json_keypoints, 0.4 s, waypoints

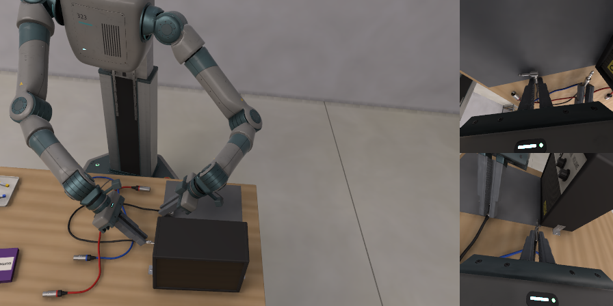R 682 328 37, 8 72 -68, 97 10 22, 11. L 547 360 24, 4 -59 -81, 100 7 0, 10. Camera 1343 579 1159, -71 -3 -71, -17 98 13
{"right": {"points": [672.6, 241.0, 119.4, 667.2, 326.3, 33.8, 697.1, 329.5, 40.7]}, "left": {"points": [542.0, 430.8, 120.7, 562.0, 361.2, 23.8, 531.5, 359.1, 23.8]}}

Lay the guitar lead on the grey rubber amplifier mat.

{"right": {"points": [672.0, 235.5, 120.3, 673.7, 321.3, 35.8, 693.2, 322.9, 40.2]}, "left": {"points": [539.5, 483.4, 154.9, 553.7, 434.8, 45.6, 533.5, 433.9, 45.3]}}
